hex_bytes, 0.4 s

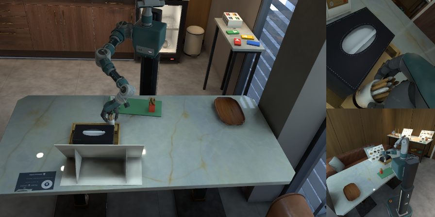R -212 1205 1321, 0 100 -1, -97 0 -23, 37, tips 16 19 124, 24 71 126, 7 71 125, -10 43 56, -22 42 51. Base. Camera 2065, 6 64 77, 100 -9 0

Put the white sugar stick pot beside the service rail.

80580C86781A814806C54800800800800800800800800800800800800800800800800800800
